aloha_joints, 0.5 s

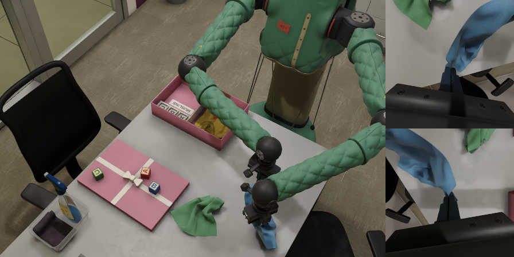R joints 83 3 -82 74 -100 95 76, 828 229 927, 1 0 -100, -10 -99 0, 2. L joints 95 36 -101 68 96 -83 -90, 985 300 927, 0 0 -100, -85 53 0, 2. Torso joints 612. Base. Camera 1670 474 2324, -51 -34 -79, -56 83 1
[1.660, 0.623, -1.762, 1.195, 1.679, -1.456, -1.567, 0.02, 1.456, 0.046, -1.432, 1.286, -1.738, 1.655, 1.329, 0.02, 0.612, 0.000, 0.000, 0.000]

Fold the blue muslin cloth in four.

[1.714, 0.683, -1.761, 1.329, 1.685, -1.496, -1.767, 0.00, 1.484, 0.055, -1.409, 1.408, -1.700, 1.709, 1.421, 0.00, 0.612, 0.000, 0.000, 0.000]
